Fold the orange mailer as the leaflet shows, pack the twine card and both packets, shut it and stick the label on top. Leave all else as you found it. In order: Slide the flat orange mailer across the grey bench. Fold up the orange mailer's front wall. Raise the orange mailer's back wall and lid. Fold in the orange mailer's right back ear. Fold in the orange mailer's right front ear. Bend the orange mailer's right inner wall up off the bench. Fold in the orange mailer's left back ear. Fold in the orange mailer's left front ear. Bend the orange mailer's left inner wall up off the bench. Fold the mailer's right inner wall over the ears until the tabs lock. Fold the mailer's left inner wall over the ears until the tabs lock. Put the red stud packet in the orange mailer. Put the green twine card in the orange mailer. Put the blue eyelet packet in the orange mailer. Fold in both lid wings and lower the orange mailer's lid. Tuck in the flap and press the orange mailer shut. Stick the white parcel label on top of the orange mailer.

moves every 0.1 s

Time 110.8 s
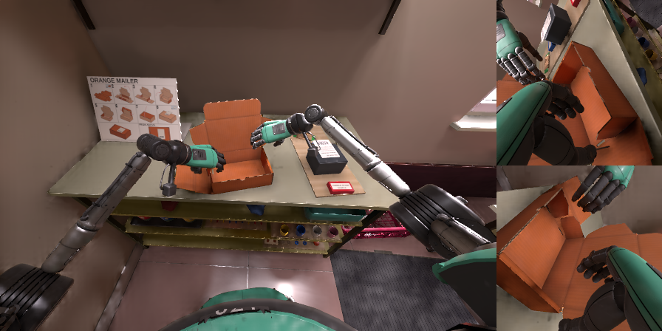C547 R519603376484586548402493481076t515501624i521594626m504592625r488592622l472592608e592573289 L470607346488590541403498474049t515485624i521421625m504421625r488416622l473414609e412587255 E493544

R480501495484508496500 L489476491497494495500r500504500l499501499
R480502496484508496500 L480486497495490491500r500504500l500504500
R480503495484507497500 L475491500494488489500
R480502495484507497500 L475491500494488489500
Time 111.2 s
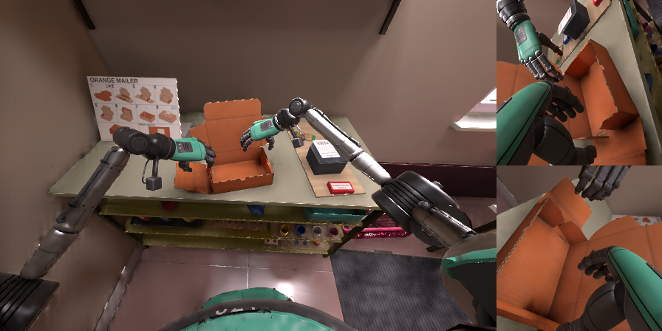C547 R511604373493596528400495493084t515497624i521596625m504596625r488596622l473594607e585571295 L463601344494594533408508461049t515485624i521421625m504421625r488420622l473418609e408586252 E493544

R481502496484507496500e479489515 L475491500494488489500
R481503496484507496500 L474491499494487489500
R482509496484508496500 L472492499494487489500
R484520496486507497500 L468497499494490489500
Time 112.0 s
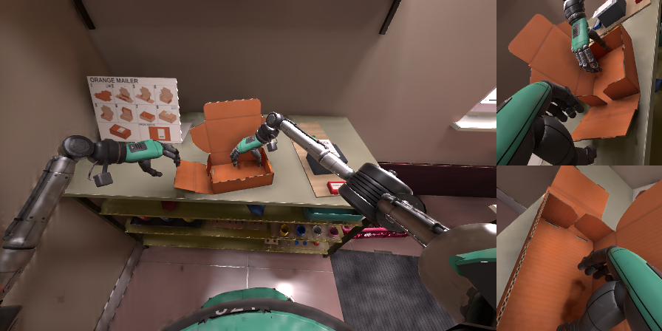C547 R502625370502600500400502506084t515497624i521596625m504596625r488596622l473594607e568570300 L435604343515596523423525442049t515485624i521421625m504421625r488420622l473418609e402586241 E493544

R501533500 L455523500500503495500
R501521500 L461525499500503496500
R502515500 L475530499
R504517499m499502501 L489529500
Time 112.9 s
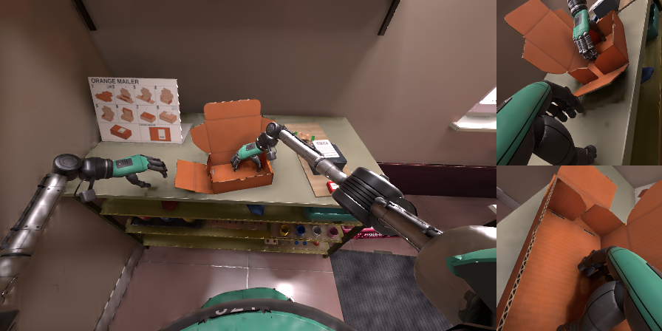C547 R502631371499600502400499506083t515497624i520596625m505594624r488596622l473594607e565573300 L421617343519596522422529445049t515485624i521421625m504421625r488420622l473418609e403587241 E493544

Rm498505502
Ri501501500 L500502504
Rt500501501m497506503 L500502505
hold
Ri501500500m497507503
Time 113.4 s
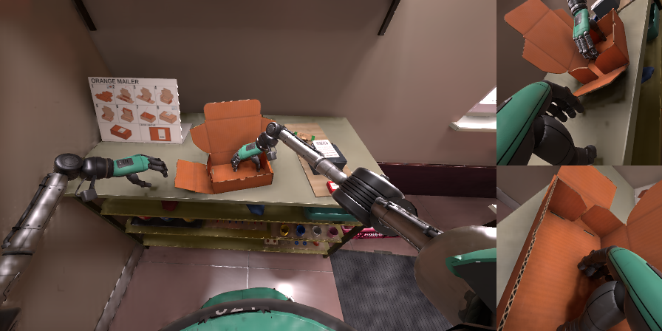C547 R502631371499600502400499505083t515497625i521597625m504594625r488596622l473594607e565573300 L421618344519596522422529445049t515485624i521421625m504421625r488420622l473418609e403587241 E493544

Rm497508502
Rt501501500i499500500
Ri499500500m497509502 L505513503500499499500
L514531503501498498500
Rm497510502 L522527506504501496500
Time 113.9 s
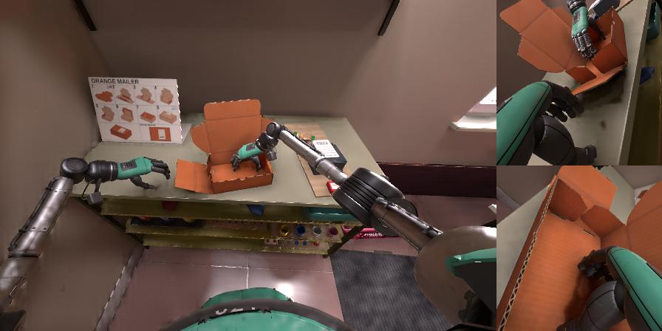C546 R502631371499600502400499505083t515498625i521597625m504594625r488596622l473595607e565573300 L423623344520595523423530444049t515485624i521421625m504421625r488420622l473418609e405589241 E493544

L524502512508505493500
Rt501500500m497510501 L522482517511509490500
Rm497511501 L521479518512510489500
L521481518511510490500
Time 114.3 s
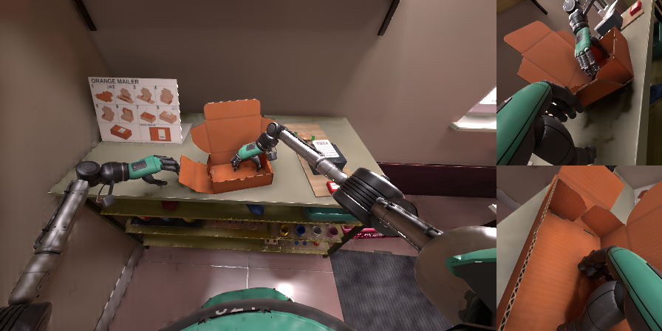C546 R502631371499600502400499505083t515498625i521597625m504595625r488596622l473595607e565573300 L433619349534588533422546457049t515485624i521421625m504422625r488420622l473418609e410591245 E493544

L522484518510509490500m500497500
Rm497512501 L523489520509509491500i500499501m500497501
Rt502499499 L525496524509510491500
L528500525510510491500
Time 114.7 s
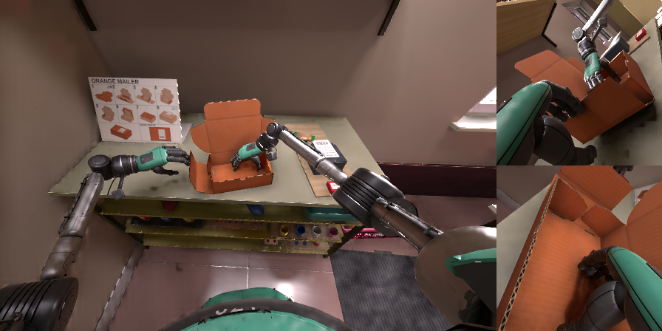C546 R502631371499600502400499505083t515498624i521597625m504595625r488596622l473595607e565573300 L443614356549578539425561475049t515485624i521423625m504420626r488420622l473418609e416591255 E493544

Rm497513501 L531502522510509489500i500496500m500501500
L531506517510509489500i500495500
L529510515509509489500i500495500
L527510511507509492500
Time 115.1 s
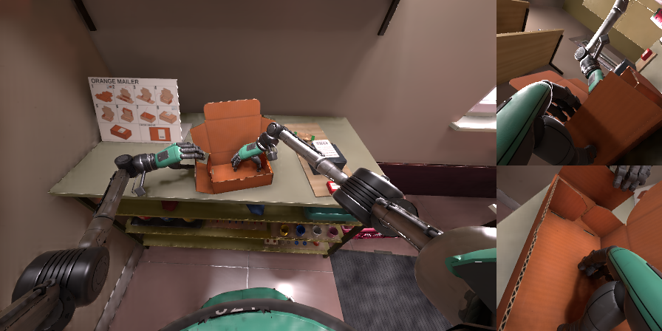C546 R502631371498600502400498505083t515498624i521597625m504595625r488596622l473595607e565573300 L455614363565563542432574494052t515486624i521419625m504420626r488420622l473418609e425587267 E493544

Rt502498501m496513500 L526507507503508495500i500501500
L524505505501506500500
Rm497514500 L521507504499504503500t503502501
L518508504498502509500t505505502
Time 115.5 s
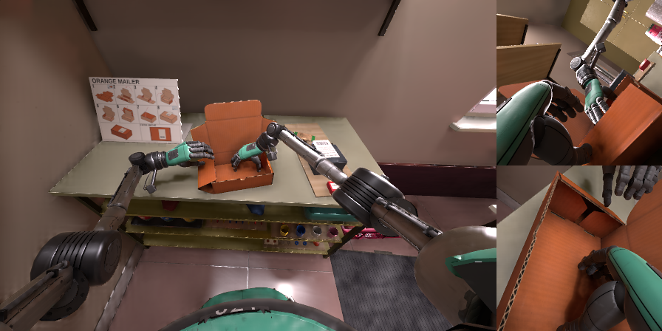C546 R502631371499600503400499505086t515497625i521597625m502599625r488596622l473595607e565573300 L464614365569560539433575503045t510481623i521420625m504421626r488420622l473418609e429584272 E493544

Rm499510501 L516510504497499514500t508507502
Rt501503501i500498501m501499501 L514512504496496518500t509509502
Rt501508501i500496501m502493501 L512514503495495518500t510511502
Rt500509501i500495501 L511516504495494518500t511513502
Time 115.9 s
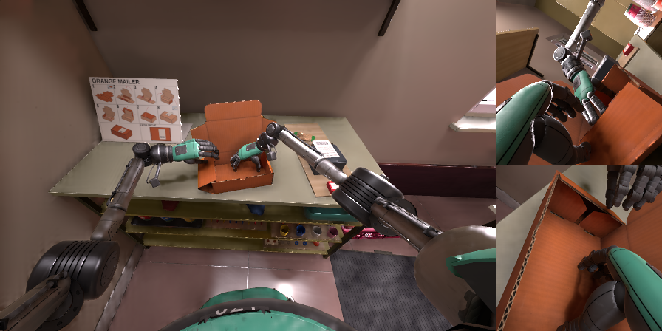C546 R502631372499600503400499506089t515497625i521596626m502604625r488596622l473596607e565573300 L467614366552575540418558499044t510479623i521420625m504421626r488420622l473418609e428587268 E493544

Rm502491501 L510517504495494518500t513514502
L509519504496493519500t514515502
L508522504495493518500t515515502
L506522503496495513500t515516502
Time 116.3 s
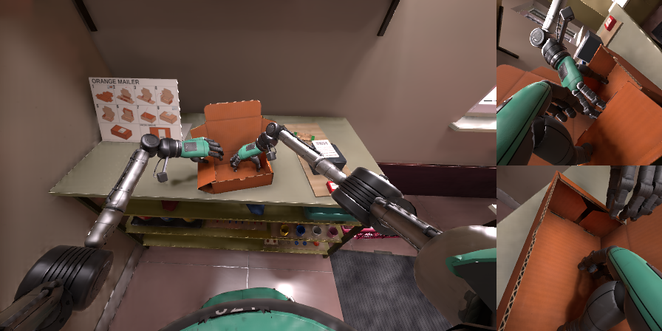C546 R502631372499600502400499506088t514497625i521597626m503603624r488596622l473596607e564573301 L469615367527587542407534489046t511481624i521420625m504421626r488420622l473418609e425588266 E493544

Lt516516501
L500521503497499500500t517514501
Lt517503500
Lt513494500
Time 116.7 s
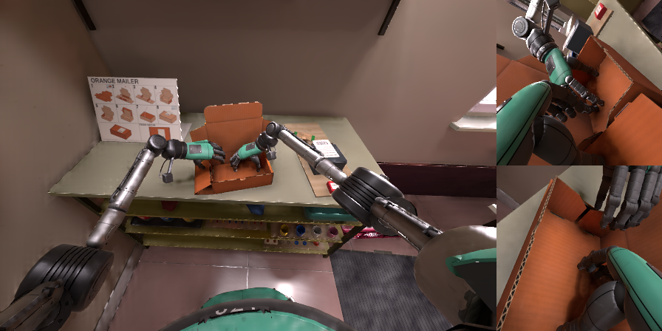C547 R502631371499600502400499506088t515496624i522596626m504602624r488596622l473596607e565573300 L469619366520589540405528487066t521501625i521420625m504421626r488420622l473418609e425588265 E493544

Lt508491500
L501505500499499502500t497498500i500505500m500505500r500505500l500505500
L502509501499497509500t492495500
L503512502500495515500t492495500i500505500m500506500r500505500l500505500
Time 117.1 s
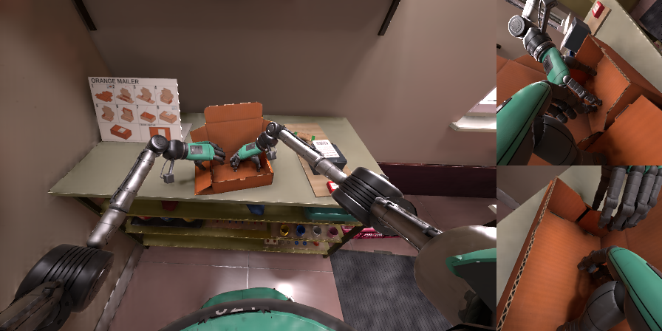C547 R502631371499600502400499506088t515496624i521596626m503602624r488596622l473596607e565573300 L470620366516590540404523485060t521498625i521424626m504424626r488424622l473422609e425588265 E493544

L502512503500493518500t494495500i500505500m500506500r500505500l500505500
L501511503501494515500t497494500i500505500m500506500r500506500l500505500
L500508503503496509500t498494500i500506500m500506500r500506500l500505500
L498507502504499503500t499494500i500506500m500506500r500506500l500505500
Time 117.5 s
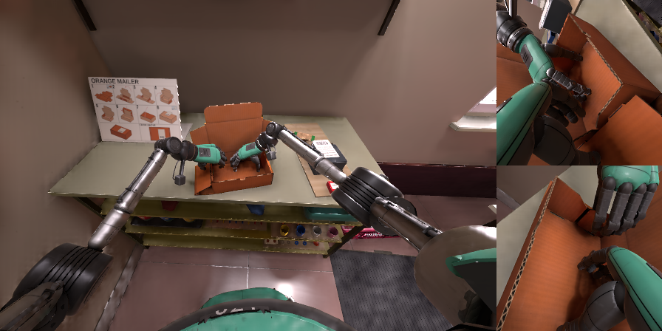C547 R502631371499600502400499506088t515497624i521596626m503602624r488596622l473596607e565573300 L469623366494590542402504478048t516494624i521430626m504431626r488430622l473428609e424588265 E493544

L498506502505500500500t499494500i500506500m500506500r500506500l500505500
L498506502506501499500t499493500i500506500m500506500r500506500l500505500
L498507502506501499500t499492500i500506500m500506500r500506500l500505500
L497507502505501499500t499492500i500506500m500506500r500506500l500505500
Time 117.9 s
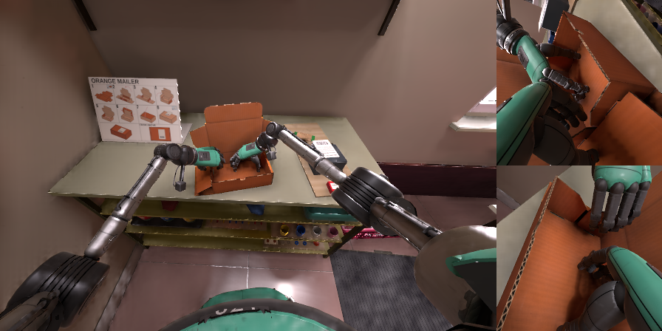C547 R502631371499600502400499506088t515497624i521596626m503602624r488596622l473596607e565573300 L469625366494587549402505479037t515490624i521437626m504439626r488437622l473434609e423590261 E493544

L498506502505501499500t500491500i500506500m500505500r500506500l500505500
L499506502505501499500t500491500i500505500l500505500
L499506501505502499500t500491500l500504500
L499506501505502499500t500490500
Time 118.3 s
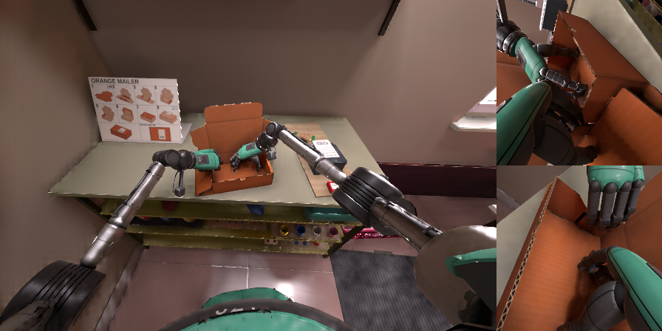C547 R502631371499600502400499506088t515496624i521596626m503602624r488596622l473596607e565573300 L468626365494583555402506481027t514485625i521443626m504443626r488443622l473440609e422592258 E493544

L499506502505501499500t501489500
L499506502505501499500t501488500
L499505502505501499500t501488500
L498504502505502499500t502487499
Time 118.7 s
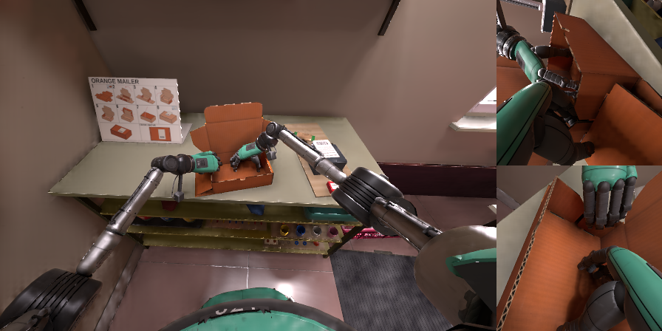C547 R502631371499600502400499506088t515496624i521596626m503602624r488596622l473596607e565573300 L467627365495579562402508483020t513479625i521444626m504443626r488443622l473441609e422593255 E493544

L499504501505501499500t502487499
L499504501505501499500t502487499
L499503502505501499500t502489499
L499504502505502499500t503490498i500503499m500502499
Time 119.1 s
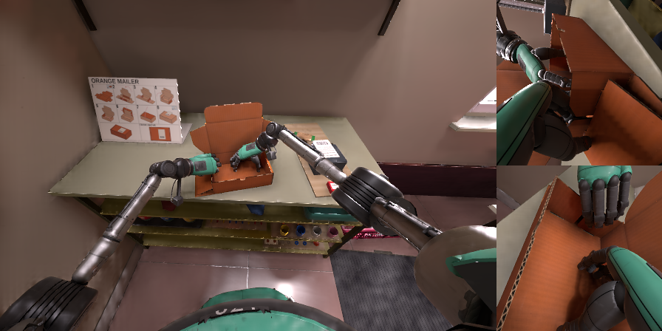C547 R502631371499600502400499506088t515497624i521596626m503602624r488596622l473596607e565573300 L466627365496574567402509484012t512470625i521444626m504443626r488443622l473441609e421594252 E493544

L499504502505502499500t504485495i500508497m500505498r500507500l500508500
L499504501504501499500
L500503502502501499500t504490497i500506498r500507499l500507500
L499503502i499505499r500504498
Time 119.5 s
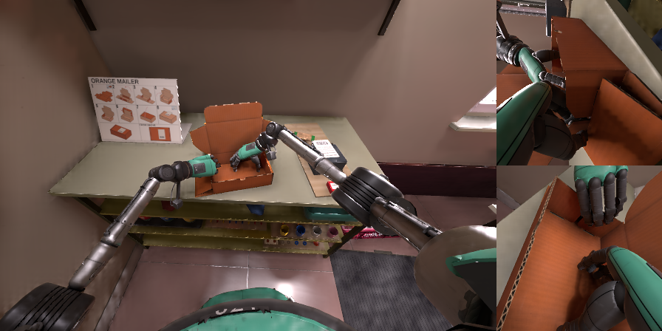C547 R501631371499600502400499506088t515497624i521596626m503602624r488596622l473596607e565573300 L466627365498569572401511487001t512463623i521447625m504446625r487447623l473448609e420595250 E493544

Lr501505498
L499504502r501504498
Lt504495500i500504499m500502500
Lt504497500i500503499m500501500
Lt504498500i500502499r500503499
Lt504500500
L499503502t502500500i500501500r500502499
L499501502t501500500m500501500r501500500
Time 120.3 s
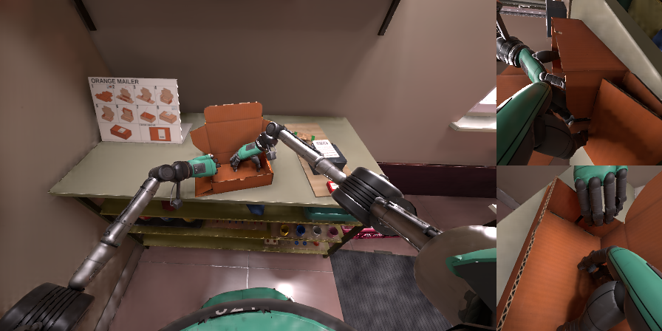C547 R501631371499600502400499506088t515497624i521596626m503602624r488596622l473596607e564573300 L466627365498569572401511487002t511463623i521447625m504446625r487447623l473449609e420595250 E493544

L498498501t500501500i500499500m500499500r501499500l500499500
L498493501t500502500i500498500m500498500r500498500l500498500
L499486502499499500500t500503500i500498500m500497500r500498499l500497500
L499477503495498500500t500503500i500498500m500497500r500498499l500497500
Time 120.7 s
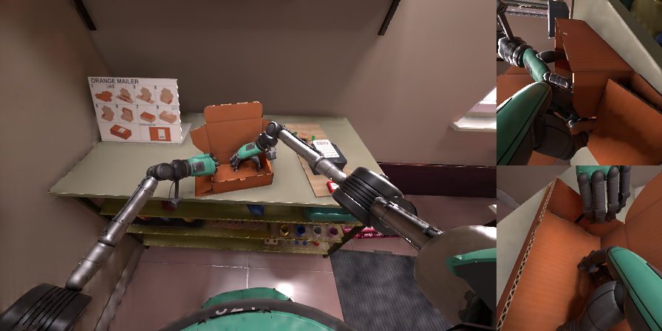C547 R502631371499600502400499506088t515496624i521596626m503602624r488596622l473596607e565573300 L466624364498570571401511487005t511465623i521445626m504444626r487445623l473448609e419594250 E493544

L499470503491498500500t501507501i500491500m500492500r501492499l500489500
L499465504489498500500t503514501i500486500m500487500r501488499l499483500
L499464504488498501500t504520500i500483499m500487499r500485499l499482500
L499467504487498501500t503517500i500483500m500486500r500483500l500482500
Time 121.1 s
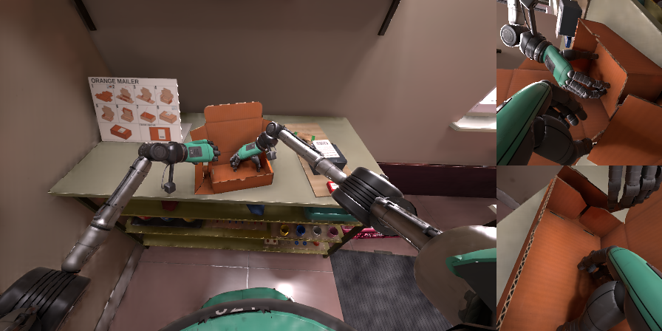C547 R502631371499600502400499506088t515496624i521596626m503602624r488596622l473596607e565573300 L465610365496579561402509483031t514478624i521432626m504432625r488433622l472431609e417590257 E493544

L495473504486497499500t501509500m500488500r500489500l501487500
L484484503485495495500t500502500m500492500r500492500
L474493502485492491500t500499500l500497500
L468497501486491489500
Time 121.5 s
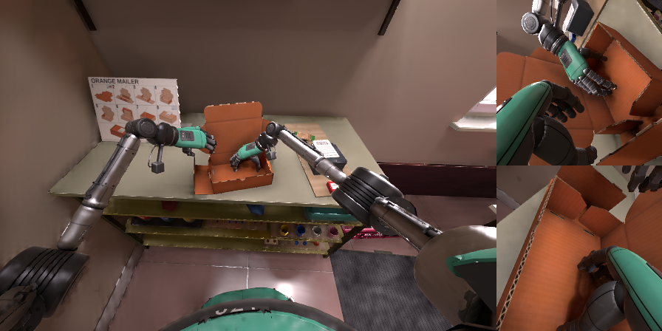C547 R501631371499600502400499506088t515497624i521596626m503602624r488596622l473596607e564573300 L460602364498590544404510474051t515487624i521421626m504421625r488421622l473419610e416585263 E493544

L473498501488493491500
L485499502493496495500
hold
hold
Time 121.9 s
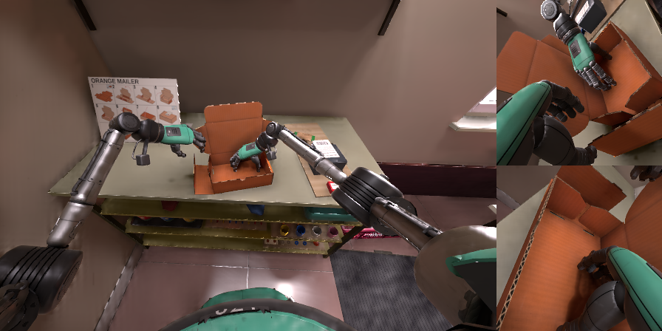C547 R502631371499600502400499506088t515496624i521596626m503602624r488596622l473596607e565573300 L453601363503594535407516466050t515486624i521421626m504421625r488420622l473418610e414583264 E493544

hold
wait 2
L500503503
hold
L500503502
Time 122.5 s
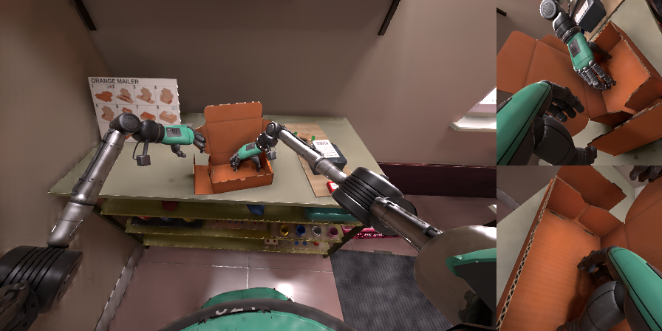C547 R502631371499600502400499506088t515496624i521596626m503602624r488596622l473596607e565573300 L453602363503594535407515466050t515486624i521421626m504421625r488420622l473418610e414583264 E493544

hold
hold
L497505502503502493500t500504500i500496500m500496500r500496500l500495500
L495510500507505487500t500510500i500490500m500490500r500490500l500491499
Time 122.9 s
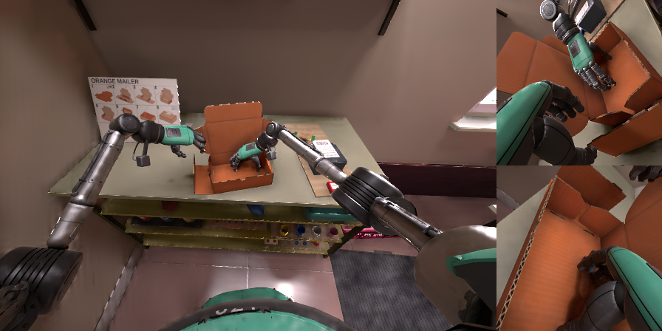C547 R501631371499600502400499506088t515496624i521596626m503602624r488596622l473596607e564573300 L453602363506593536407519467052t515487624i521420626m504420625r488419622l472417610e414584262 E493544

L494514499508505483500t500515500i500485500m500485500r500485500l500488497
L494515499508505482500t500515500i500485499m500485500r500486500l500489496
L495518500507505482500r500490500l500491497
L497521501506506482500i500496500
